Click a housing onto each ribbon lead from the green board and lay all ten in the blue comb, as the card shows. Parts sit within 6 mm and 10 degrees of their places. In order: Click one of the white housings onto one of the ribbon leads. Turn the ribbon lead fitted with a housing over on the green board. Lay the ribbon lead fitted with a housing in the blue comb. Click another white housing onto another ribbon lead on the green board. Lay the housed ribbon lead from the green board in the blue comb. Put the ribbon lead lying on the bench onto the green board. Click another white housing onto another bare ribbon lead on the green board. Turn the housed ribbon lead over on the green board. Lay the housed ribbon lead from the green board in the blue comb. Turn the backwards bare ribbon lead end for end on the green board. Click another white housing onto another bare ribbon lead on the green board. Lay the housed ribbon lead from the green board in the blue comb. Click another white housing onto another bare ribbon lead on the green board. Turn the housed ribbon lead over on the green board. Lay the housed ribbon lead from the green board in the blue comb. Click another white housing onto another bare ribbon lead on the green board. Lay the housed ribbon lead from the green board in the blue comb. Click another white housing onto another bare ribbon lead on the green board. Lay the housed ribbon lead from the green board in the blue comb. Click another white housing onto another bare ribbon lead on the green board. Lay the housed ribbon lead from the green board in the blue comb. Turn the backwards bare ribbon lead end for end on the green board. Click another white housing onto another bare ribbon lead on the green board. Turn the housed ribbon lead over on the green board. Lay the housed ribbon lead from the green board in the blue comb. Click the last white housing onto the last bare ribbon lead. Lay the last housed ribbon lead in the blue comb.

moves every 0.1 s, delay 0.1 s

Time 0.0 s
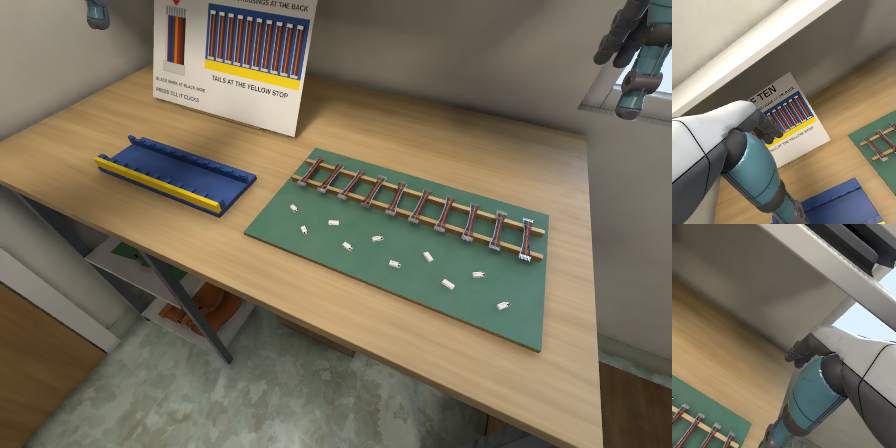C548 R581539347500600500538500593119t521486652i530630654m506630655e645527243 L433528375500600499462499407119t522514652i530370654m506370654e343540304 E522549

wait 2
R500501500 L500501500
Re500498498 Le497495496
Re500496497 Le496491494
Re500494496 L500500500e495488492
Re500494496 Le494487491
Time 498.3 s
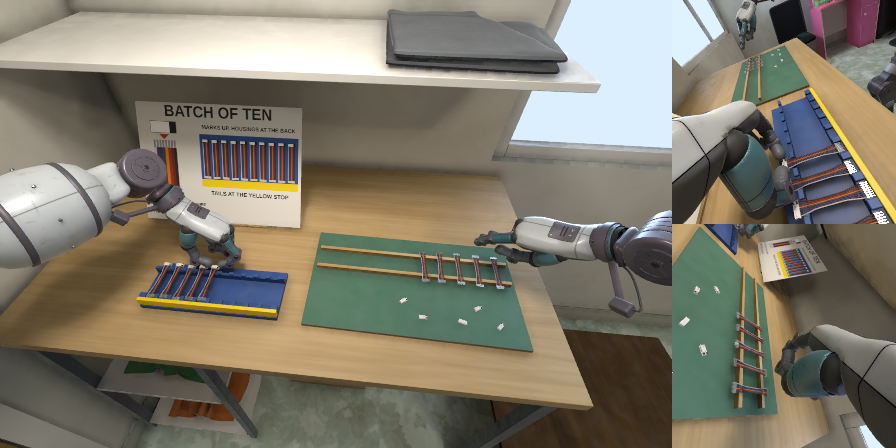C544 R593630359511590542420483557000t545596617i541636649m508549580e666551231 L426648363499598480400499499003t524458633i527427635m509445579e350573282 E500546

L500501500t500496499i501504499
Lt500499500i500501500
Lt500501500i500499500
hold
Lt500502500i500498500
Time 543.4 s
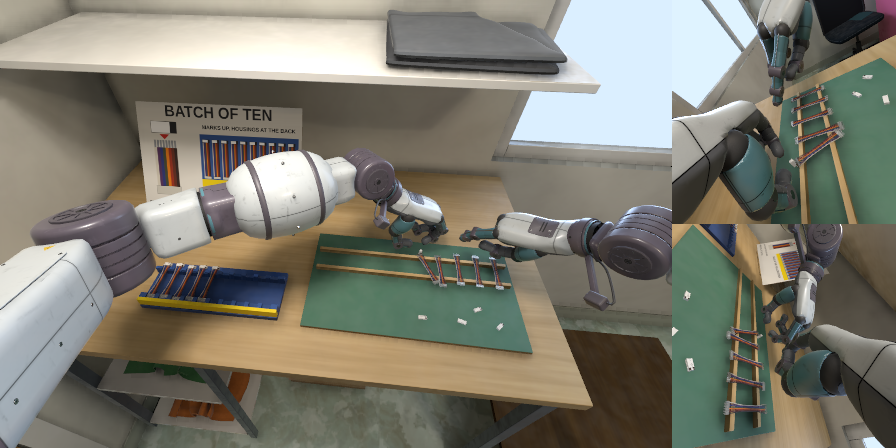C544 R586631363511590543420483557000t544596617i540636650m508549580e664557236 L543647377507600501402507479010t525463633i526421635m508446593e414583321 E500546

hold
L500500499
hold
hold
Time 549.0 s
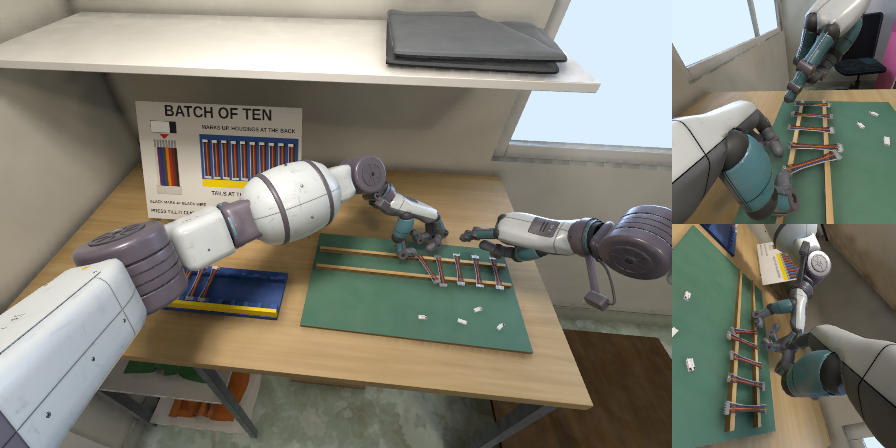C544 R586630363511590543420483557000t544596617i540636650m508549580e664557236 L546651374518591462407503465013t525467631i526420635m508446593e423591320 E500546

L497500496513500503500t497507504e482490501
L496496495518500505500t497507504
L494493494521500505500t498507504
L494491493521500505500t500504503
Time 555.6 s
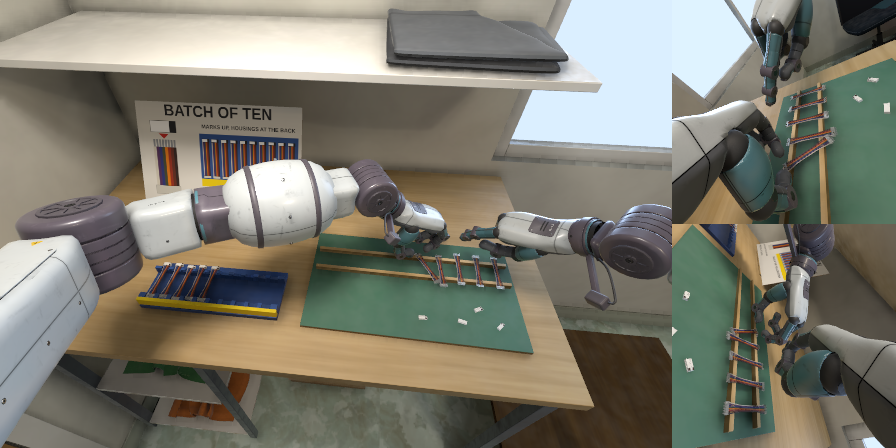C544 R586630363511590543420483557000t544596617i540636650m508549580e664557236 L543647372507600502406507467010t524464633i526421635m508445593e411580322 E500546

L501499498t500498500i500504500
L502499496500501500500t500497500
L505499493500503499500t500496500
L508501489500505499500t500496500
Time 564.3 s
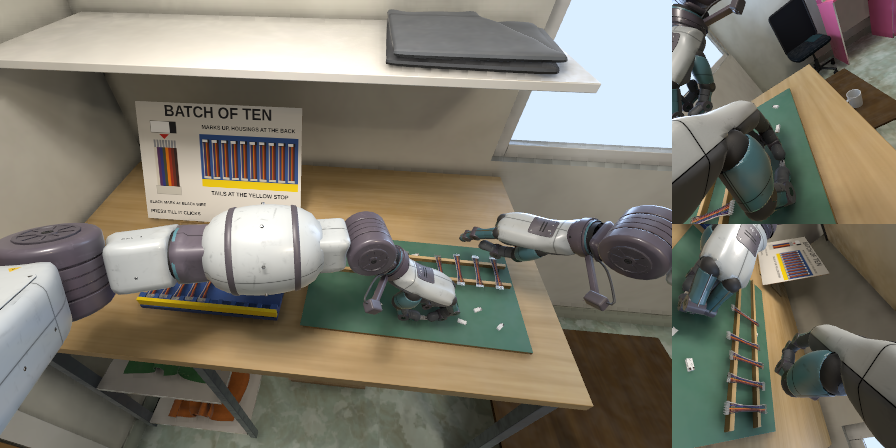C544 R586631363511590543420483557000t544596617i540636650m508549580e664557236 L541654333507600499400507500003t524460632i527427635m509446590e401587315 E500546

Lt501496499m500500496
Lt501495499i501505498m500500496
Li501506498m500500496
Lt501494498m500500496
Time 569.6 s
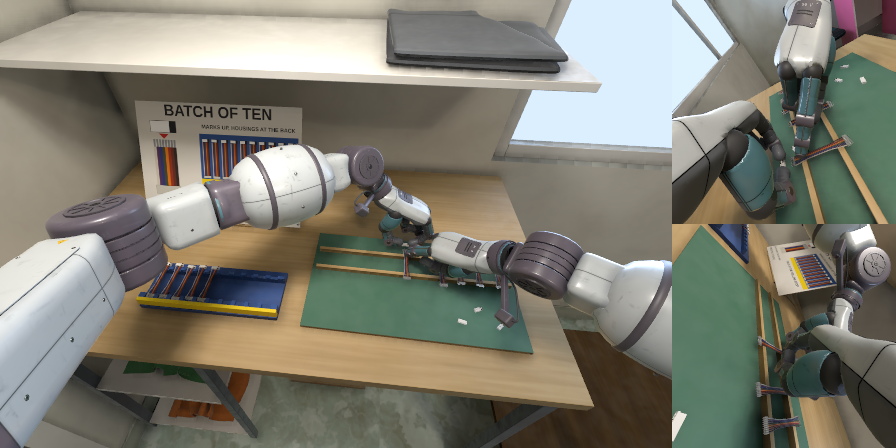C544 R558646364511590543420483557000t544596617i540636650m508549580e654582248 L538650381505600494400505498003t524459633i527427636m509445579e418581323 E500546

R500505501
R500504501
R500503502i501500500
R500503504i500498500
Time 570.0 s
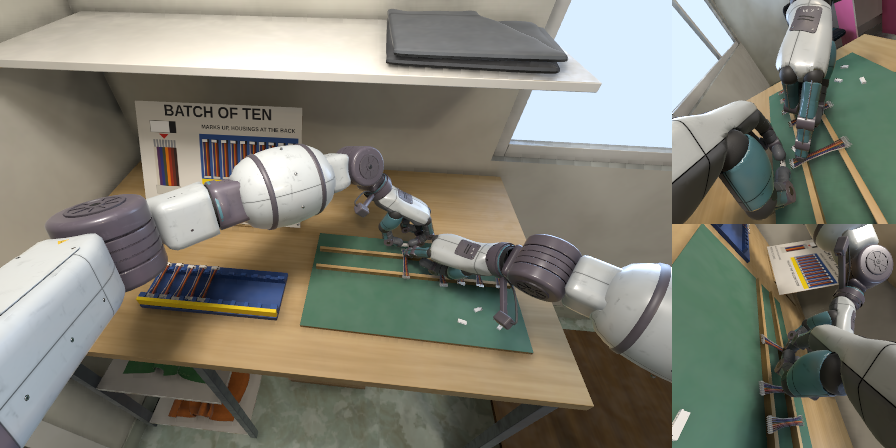C544 R558647364510590543420482557000t544596617i540638649m508549580e653583248 L538650381505600494400505498003t524459633i527427636m509445579e418581323 E500546

R501502504
R501499503
R501496502499500499500i500497501
R500495498
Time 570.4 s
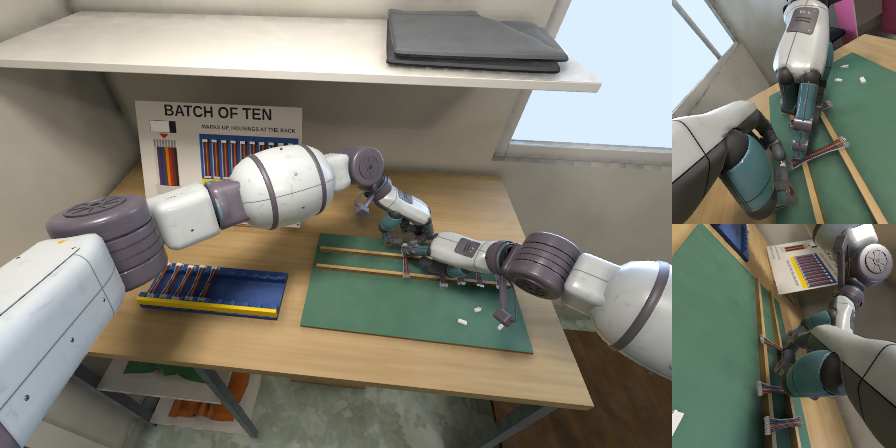C544 R558646365510590543419482557000t544596617i540637649m508549580e653583249 L538650381505600494400505498003t524459633i527427636m509445579e418581323 E500546

R500495495
R500500495500500500500i500501500
R500504498i500501500
R500507499
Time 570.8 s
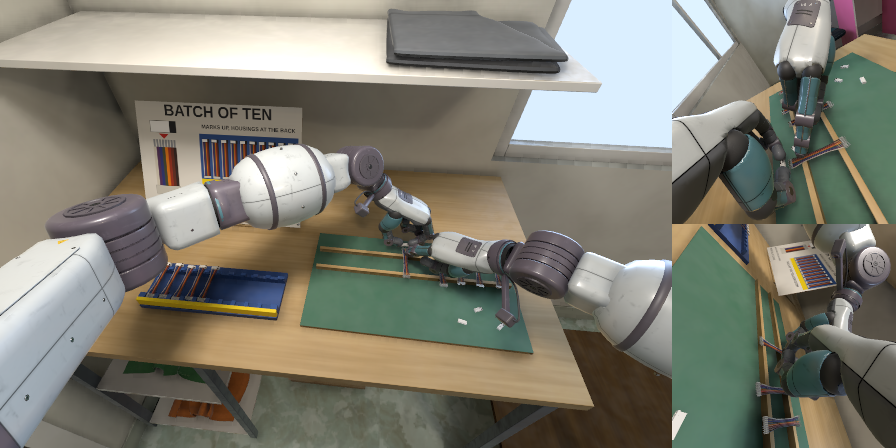C544 R558646364510590542419482557000t544596617i540636650m508549580e654582248 L538650381505600494400505498003t524459633i527427636m509445579e418581323 E500546

R500507500
R500507499
R500508499
R501509500
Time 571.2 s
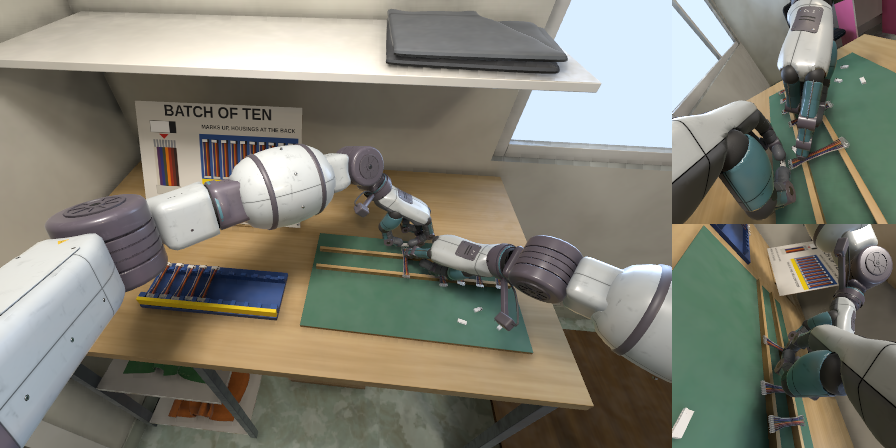C544 R558647363509590543420481556000t544596617i538638649m508549580e654583247 L538650381505600494400505498003t524459633i527427636m509445579e418581324 E500546

R501510501i503497501
R501511501
R500512501i504495502 Lt502492496
R500514500
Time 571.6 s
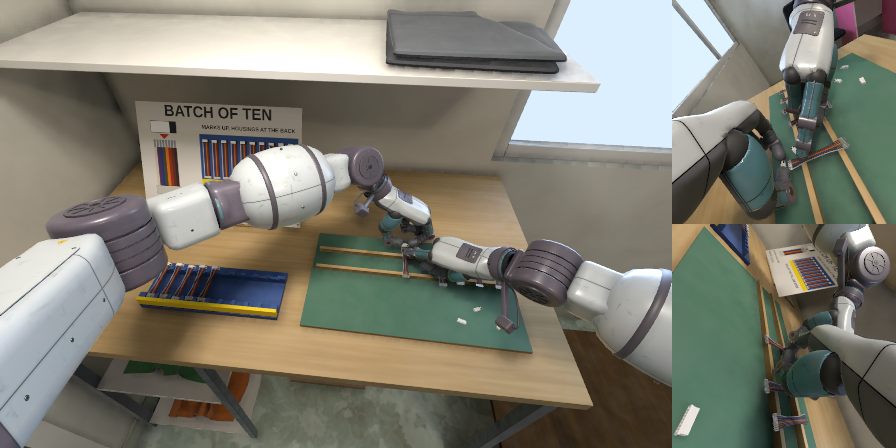C544 R558648364507589544420478556000t544596617i537640648m508549580e654583247 L538650381505600494400505498003t524460634i527427636m509445579e418581324 E500546

R500515500i505493502
Re496503507
Ri506491503
Ri507492503
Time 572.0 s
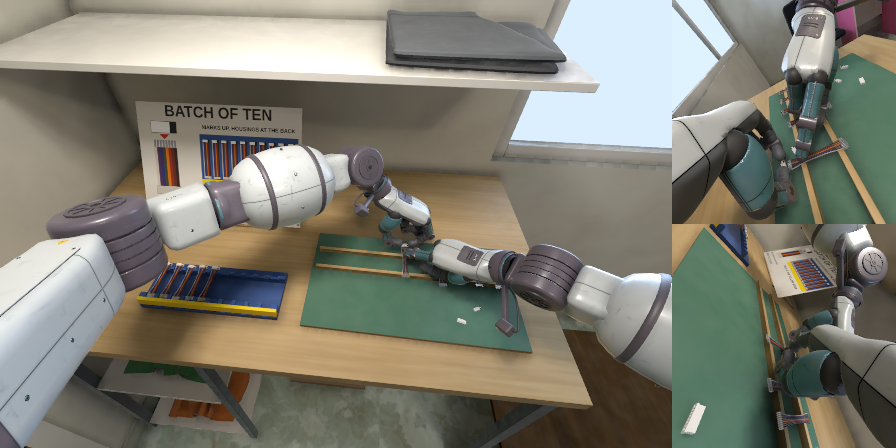C544 R558649364505589545420476556000t544596617i537640647m508549580e654583246 L538650381505600495400505498003t525460633i527427636m509445579e418581324 E500546

R500512501i507492503
Ri508491504
Ri508490504
Ri508489504 L499501503
Ri508487504 L499502504
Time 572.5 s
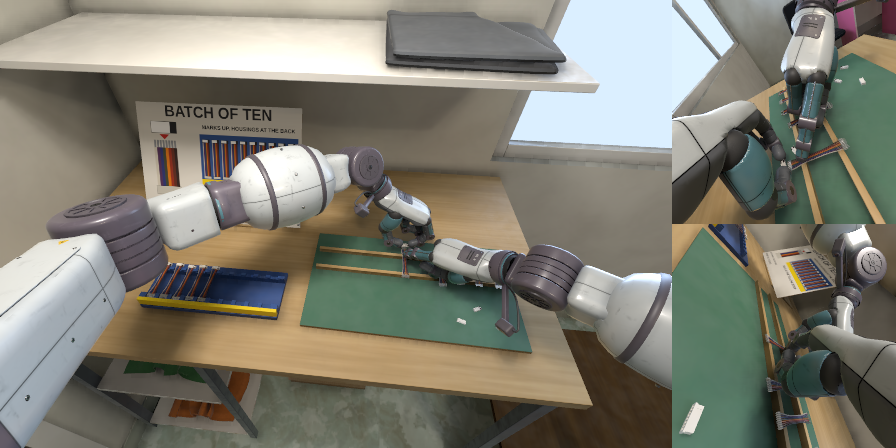C544 R558649364505589545421476556000t544596617i538640648m508549580e654583246 L538651381505600494400505498003t525460633i527427636m509445579e418581324 E500546

Ri508486504
Ri508486505
Ri508486505
Ri508485505
Ri508486504 L499501501500499500500
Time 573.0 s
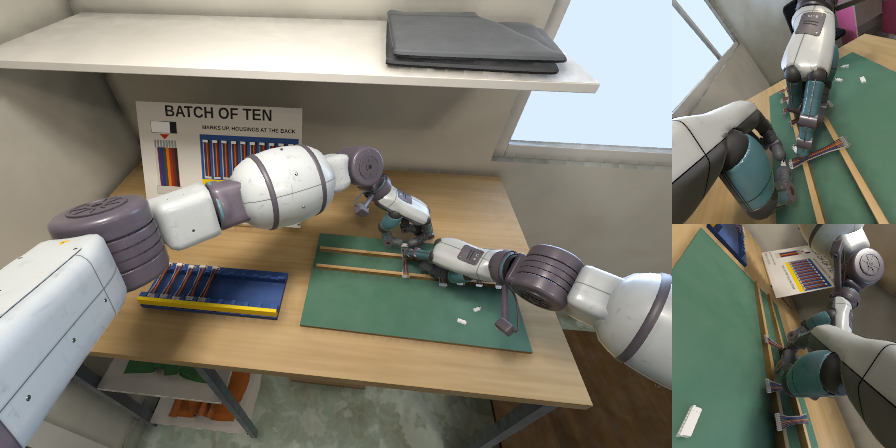C544 R558649364505589546421475556000t544596617i539639649m508549580e654583246 L538651381505600494400505498003t525460633i527427636m509445579e419581324 E500546

R499514500i508486504 L497501499500498500500
R499514501i508485504 L496501498500497500500
R498514501i508485504 L498501498
Ri508485504
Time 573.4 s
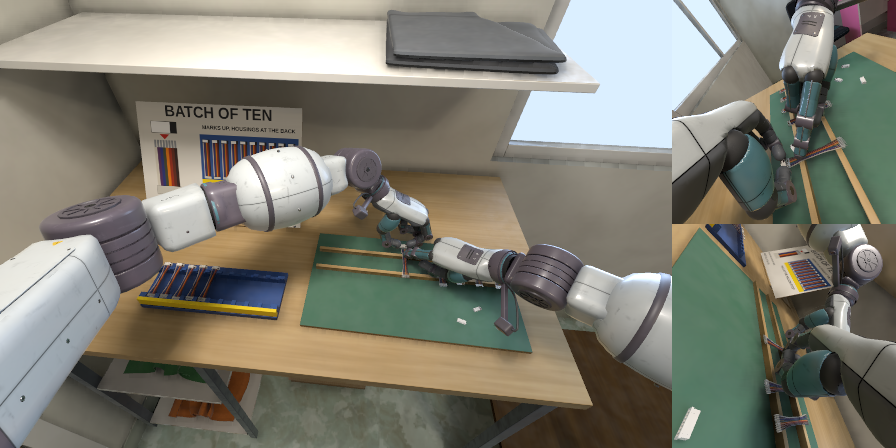C544 R557649365504589546421475556000t544596617i540637649m508549580e654584247 L537651380505600495400505495003t525460633i527427636m509445579e416581324 E500546

R498515501
L500502502
hold
hold
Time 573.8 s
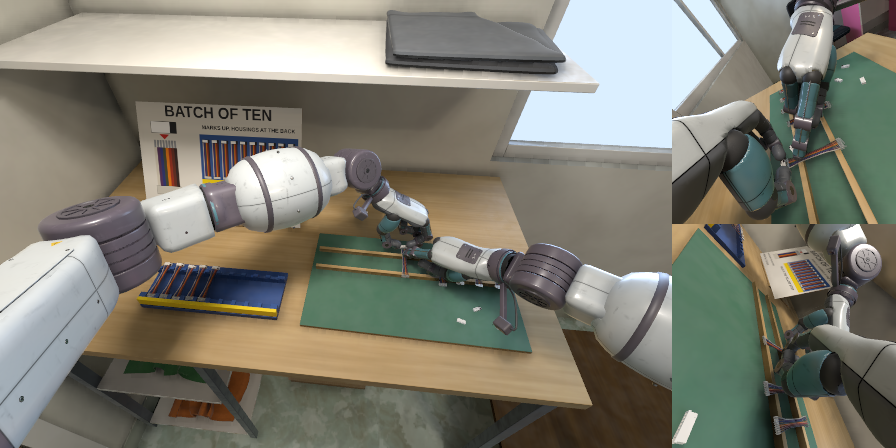C544 R557648365504589546421475556000t544596617i540636650m508549580e653584247 L537651380505600495400505495003t525459633i527427636m509445579e416581324 E500546

L500503502
R499515500 Lt500492497
hold
hold
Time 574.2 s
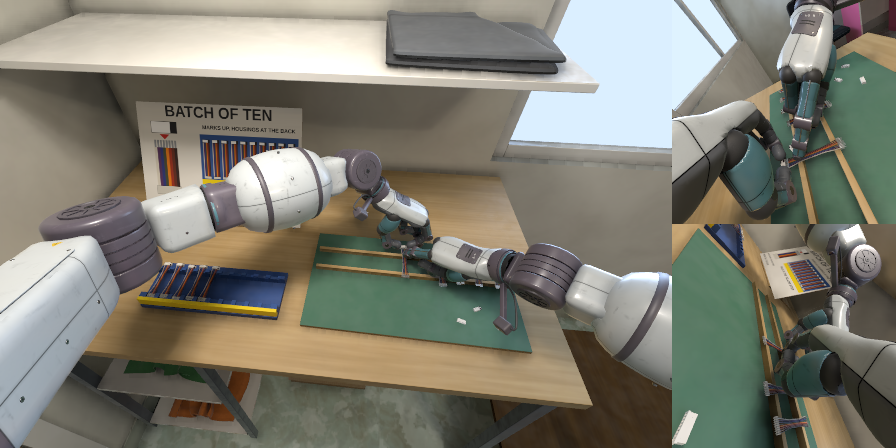C544 R557648365504589546421475556000t544596617i540635650m508549580e653584247 L537651380505600495400505495003t525459633i527427636m509445579e416582323 E500546

L499502501
L500502501
hold
Ri508488503 L501502501
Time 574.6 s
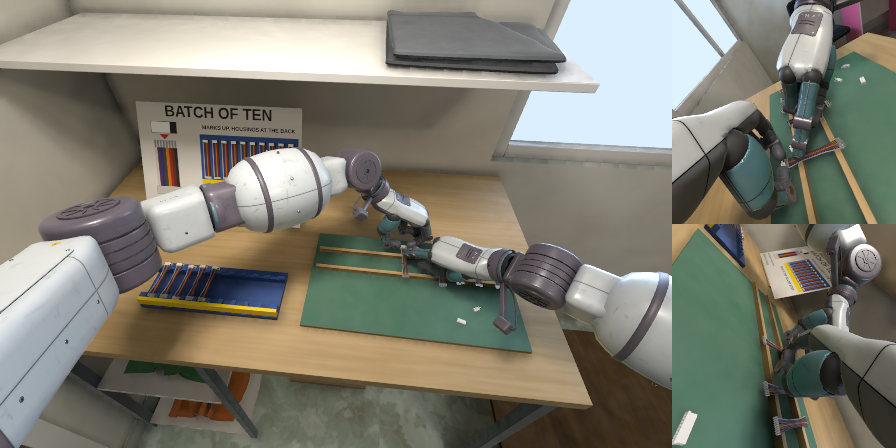C544 R557648365504589546421475556000t544596617i540635650m508549580e653584247 L537651380505600495400505495003t525459633i527427636m509445579e416582323 E500546

L502502501
hold
L502502502
Ri508489503 L502502502500501500500
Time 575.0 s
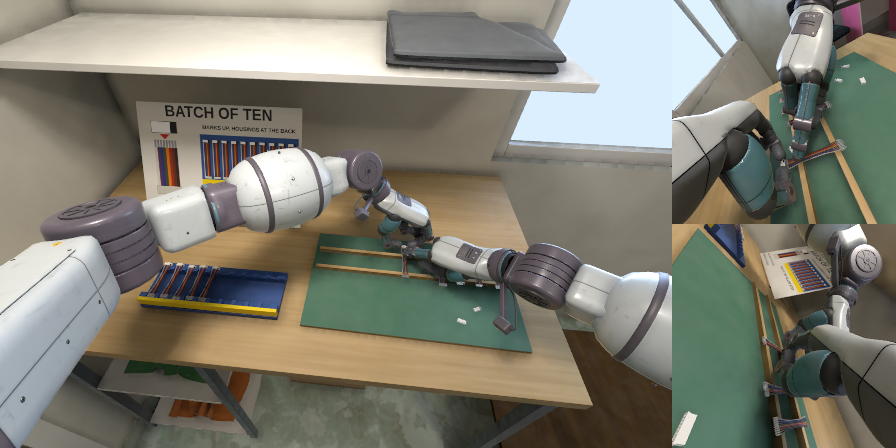C544 R557648365504589546421475556000t544596617i540635650m508549580e654584247 L537651380505600495400505495003t524459633i527427636m509445579e417582324 E500546

L502502501500504500500
L501502500500506500500
L501502500500507500500
Ri508489503 L501502500499507500500
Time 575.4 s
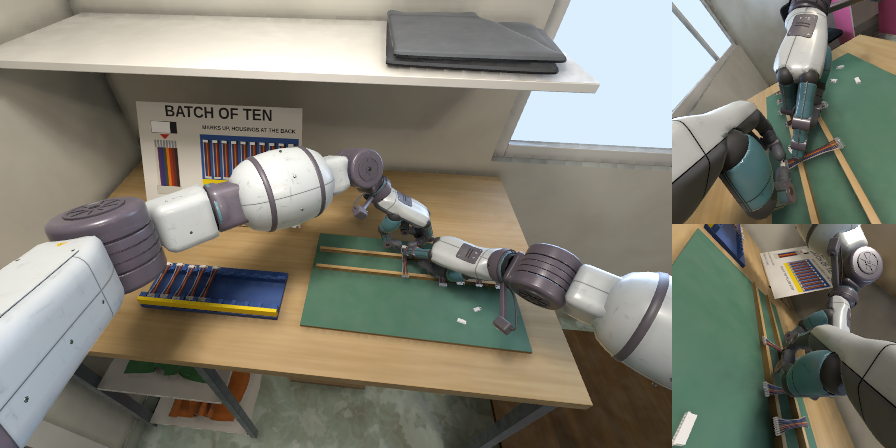C544 R557648365504589546421475556000t544596617i540635650m508549580e654584247 L537651380505600495400505502003t524459634i527427636m509445579e418582324 E500546

hold
Ri508490503
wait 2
L500502501
L500502500
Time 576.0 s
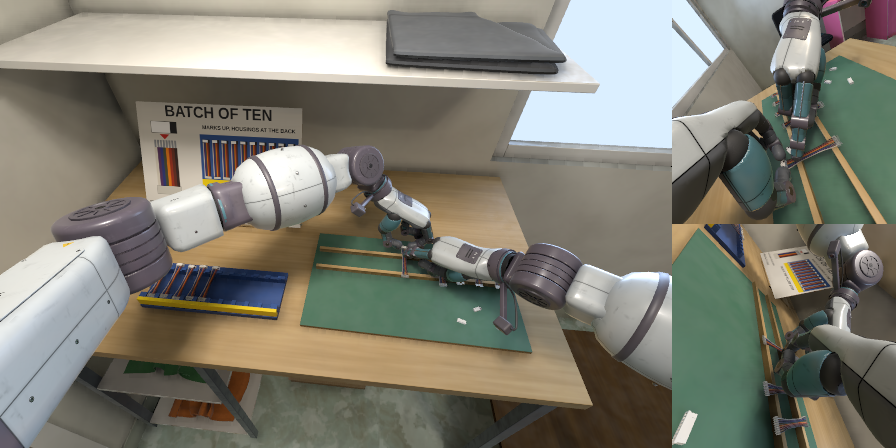C544 R557648365504589546421475556000t544596617i540636650m508549580e654584247 L537651380504600494400505506003t524459634i527427636m509445579e419582324 E500546

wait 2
Ri508490502
hold
Lt501494497i501505498
Lt500498499i500502499
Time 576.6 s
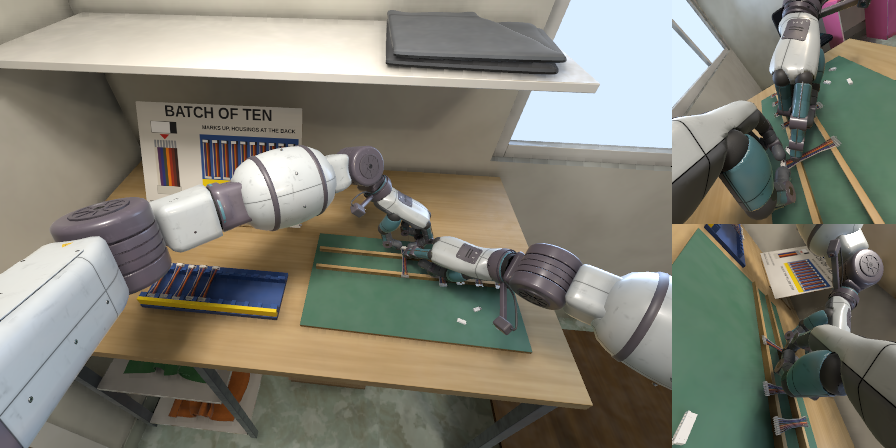C544 R557648365504589546421475556000t544596617i540636649m508549580e654584247 L537651379505600494400505506003t524459633i527427636m509445579e419582324 E500546

Lt500501500i500499500
Ri508490503
Lt500501500i500498500
Lt500502500i500498500
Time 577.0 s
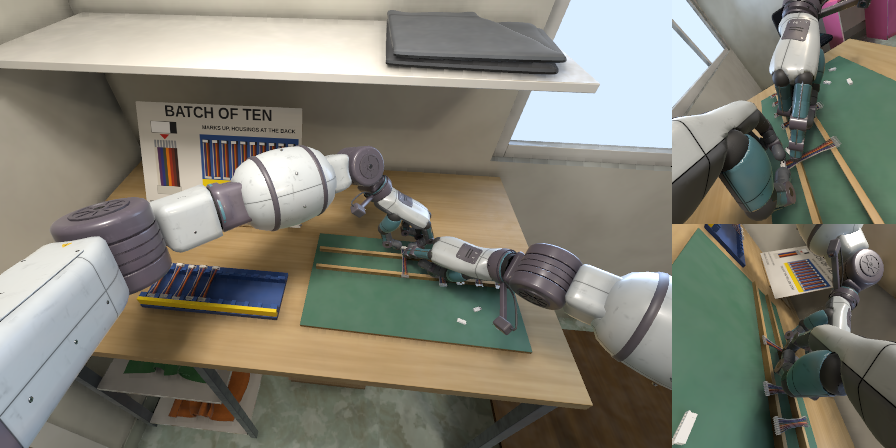C544 R557648365504589546421475556000t544596617i540636649m508549580e653584247 L537651379505600494400505506005t524461633i527426636m509445579e419582324 E500546

Lt500504500i499497500
Lt500505500i499496500
Lt500503500i499495500m500501503
Lt501500500i500497500m500500507
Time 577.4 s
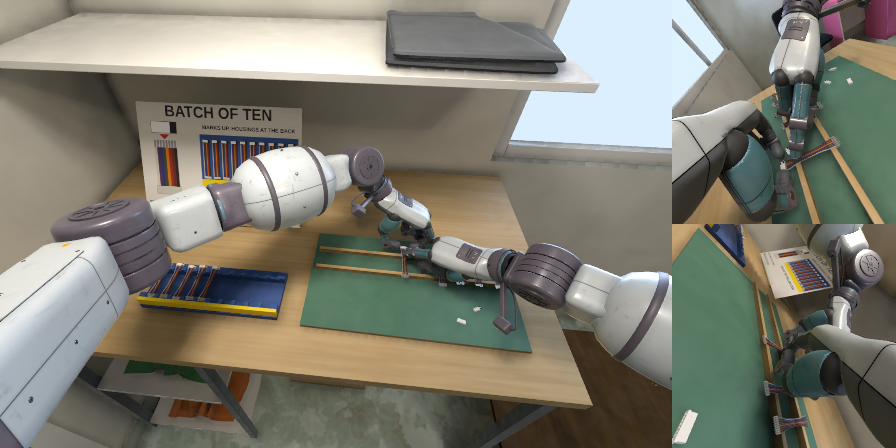C544 R557648365504589546421475556000t544596617i540636649m508549580e653584247 L537651379505600494400505506011t524465633i526422636m509445580e419582324 E500546

Lt500498500m500500507
Lt500498500m500500508
L500501503500499500500m500500507
L500502506498495499500
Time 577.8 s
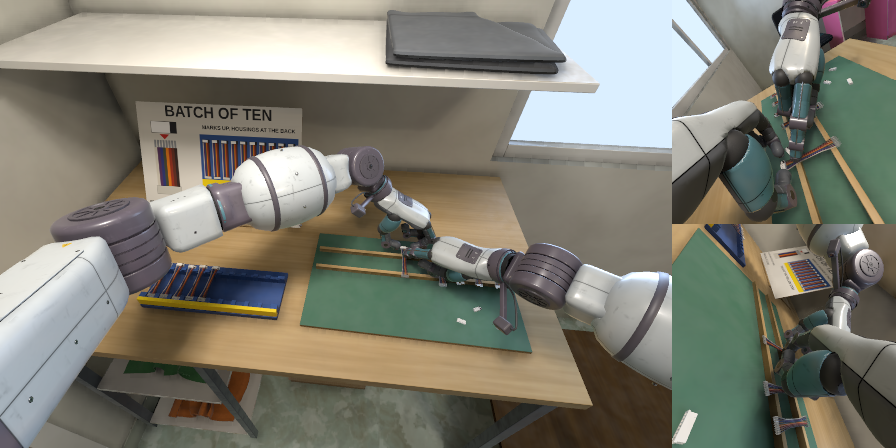C544 R557648365504589546421475556000t544596617i540636649m508549580e653584247 L537651379505600494400505505010t524463633i526420636m509446590e419582324 E500546

Ri508490504 L500503510495490499500m500500503e499498501
L500504513494487499500
Ri507489504 L501502513495487499500
Ri507490503 L500503508497492499500
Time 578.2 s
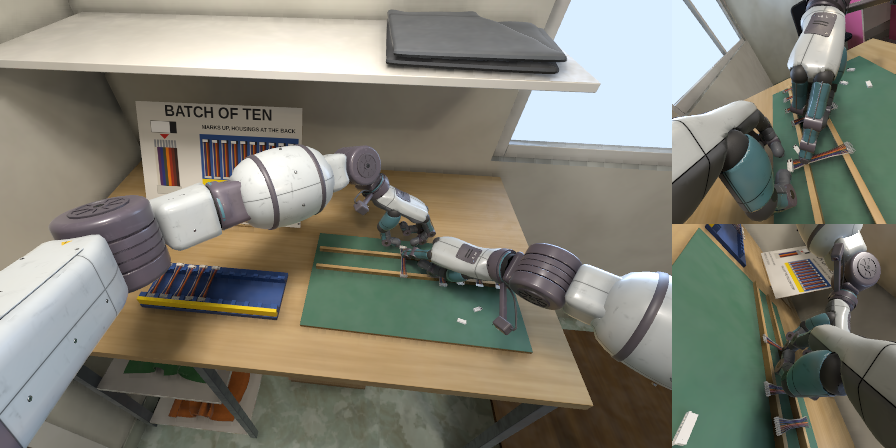C544 R557648364504589546421475556000t544596617i542638650m508549580e654584247 L538651383507599488401506489010t524463633i526420636m509446593e419582324 E500546

hold
hold
Ri506490503
hold
Ri505490503
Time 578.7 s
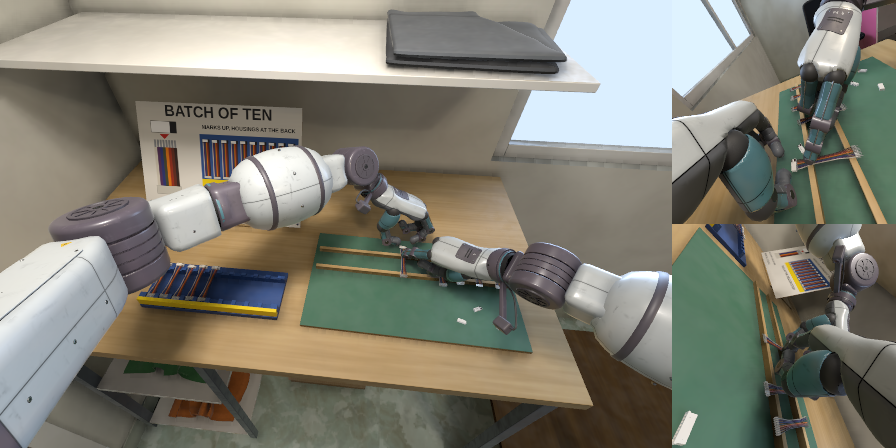C544 R557648365505589545421476556000t544596617i542638649m508549580e653584247 L538651383508599488401506486010t524463633i526420636m509446593e419582324 E500546

Ri505489503
Ri505488503 L501502501
Ri504487503
Ri504486504
Ri504485504
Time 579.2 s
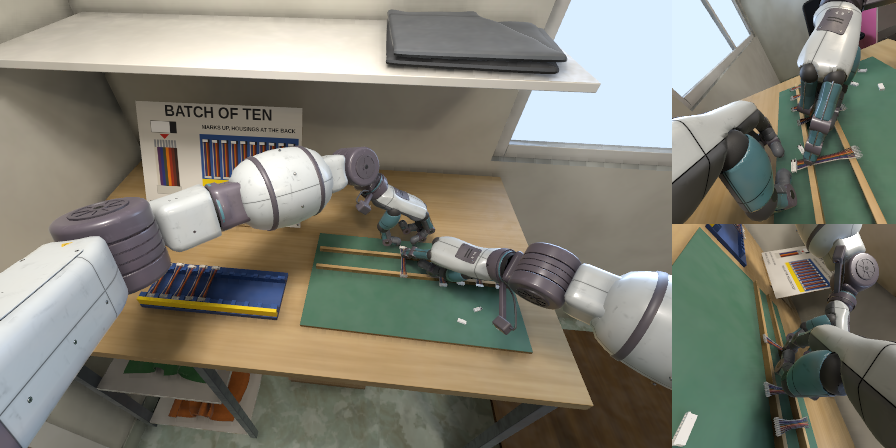C544 R557648365505589545421476556000t544596617i541638648m508549580e653584247 L538651383508599488401506486010t524463633i526420636m509446593e419582324 E500546

Ri503485504
Ri503485505 Lt500499500i500502500
L500503501t500496500i500506500
R501515500i503485505 L500504501499500500500
Ri503484505 L499504502t500496500i501506500
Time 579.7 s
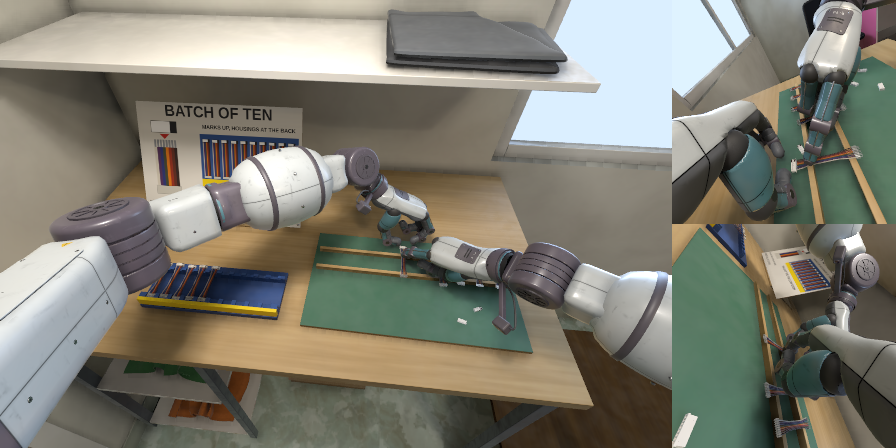C544 R556648365505589545421476556000t544596617i541638649m508549580e653584247 L538652383508599488401506486006t524461633i526424636m509446593e419583324 E500546

R501516500 L499504502t500497500i501506500
Ri503483505 L500504502t500497500i501506500
R501517500 L500505501t500497500i501506500
Ri503482506 Lt500496500
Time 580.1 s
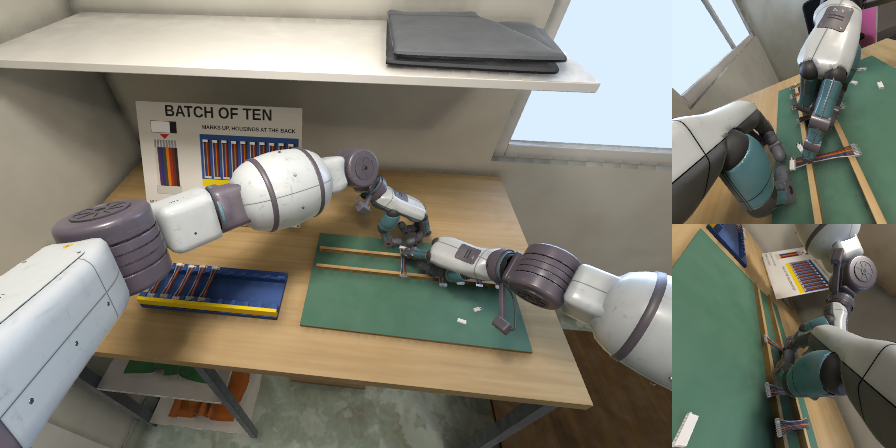C544 R556649365504589546421475555000t544596617i540638649m508549580e653584247 L538653383508599487401506486000t524457634i527431636m509446593e420583323 E500546

L499503501t500496500
Ri504482506 Lt500495500
Lt500495500
Ri504482505 Lt500500499i500501499
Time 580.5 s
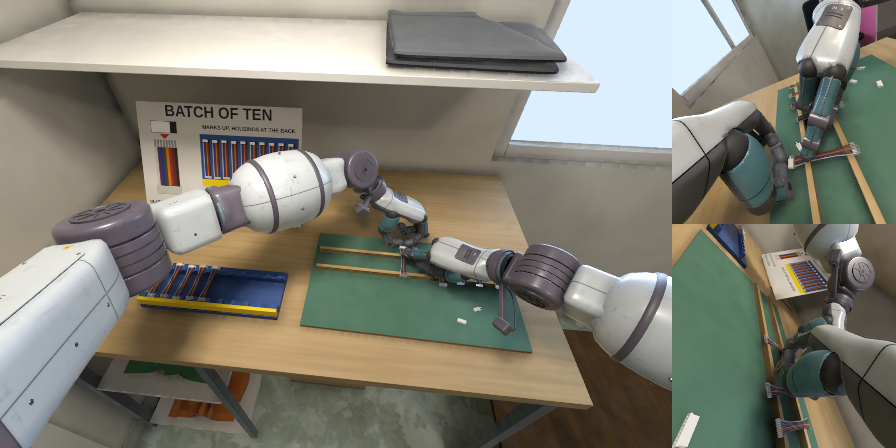C544 R556649365504589546421475555000t544596617i540637649m508549580e653584247 L537653383508599487401506486000t524452634i528434636m509446593e419583323 E500546

Ri504482505 Lt500498498i500503498m500500499
L500502501m500500497
Ri504481505 L499502501m500501496
L498502501m500500496
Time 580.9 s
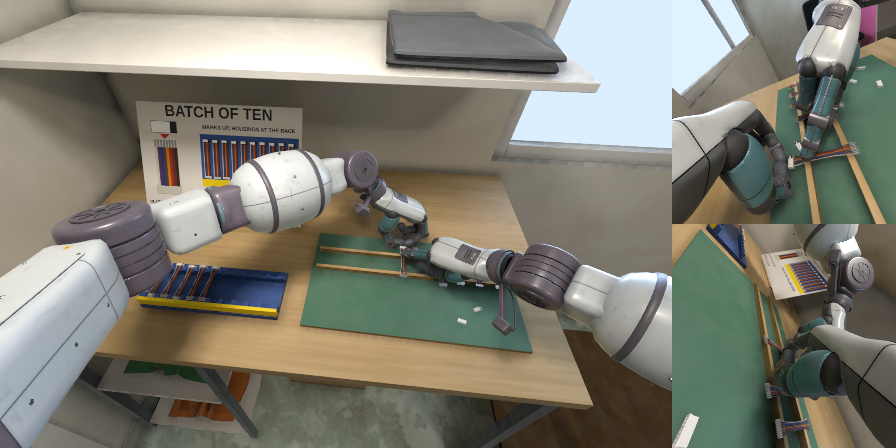C544 R556649365504589546421475555000t544596617i540637650m508549580e653584247 L537653383508599487401506486000t524452633i528435635m509445591e419583323 E500546

R502518501 L498502499m500500496
R502518502 L499503497
R503518502 L500503497m500500498
R503518503 L501503497t502497499i501504498
